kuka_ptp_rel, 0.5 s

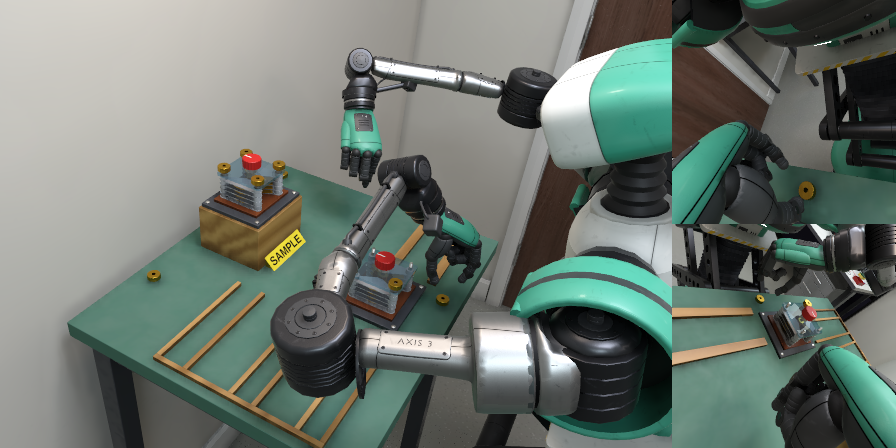R joints 107 44 -90 72 129 -99 -95, 533 -201 102, 1 1 -100, -61 79 0, 0, tips 21 44 80, 18 48 125, 6 44 74, -10 40 66, -23 39 60. L joints 91 23 -78 113 112 -79 -53, 299 -65 63, 0 1 -100, 78 62 0, 20, tips 15 -22 124, 15 -71 125, 6 -44 74, -10 -40 66, -22 -39 60. Torso joints 165. Base. Camera 127 748 709, 36 -74 -57, -87 -48 8

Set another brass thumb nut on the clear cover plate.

L: PTP_REL {A1 -0.60, A2 -0.08, A3 -0.53, A4 -0.07, A5 -0.76, A6 0.41, A7 -0.28}
L: GRIP(20.4)
